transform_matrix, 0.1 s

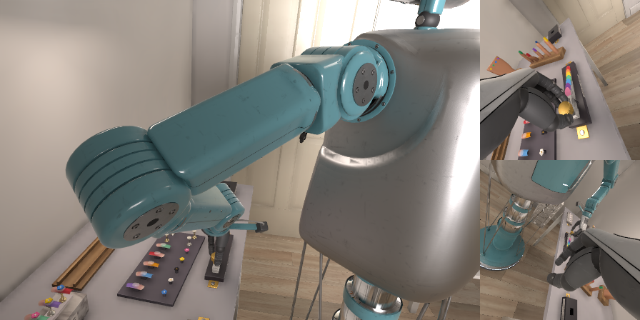R 423 -186 265, 0 0 -100, -51 86 0, 10, tips 15 29 124, 15 65 125, 6 43 74. L 271 264 62, 1 0 -100, -91 42 -1, 22, tips 15 -28 124, 24 -65 125, 6 -65 125. Base. Camera -216 610 532, 73 -59 -35, -61 -79 7
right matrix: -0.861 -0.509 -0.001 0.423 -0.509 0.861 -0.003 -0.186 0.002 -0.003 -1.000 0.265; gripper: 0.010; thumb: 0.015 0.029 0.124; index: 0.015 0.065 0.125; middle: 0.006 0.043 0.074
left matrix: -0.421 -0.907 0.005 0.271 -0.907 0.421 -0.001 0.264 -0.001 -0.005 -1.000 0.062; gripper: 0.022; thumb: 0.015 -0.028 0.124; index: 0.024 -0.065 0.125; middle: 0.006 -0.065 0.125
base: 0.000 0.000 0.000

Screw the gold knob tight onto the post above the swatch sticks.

right matrix: -0.861 -0.509 -0.001 0.423 -0.509 0.861 -0.003 -0.186 0.003 -0.002 -1.000 0.265
left matrix: -0.449 -0.893 0.005 0.270 -0.893 0.449 -0.001 0.264 -0.002 -0.004 -1.000 0.061; gripper: 0.006; thumb: 0.016 -0.036 0.122; index: 0.024 -0.063 0.125; middle: 0.006 -0.061 0.124
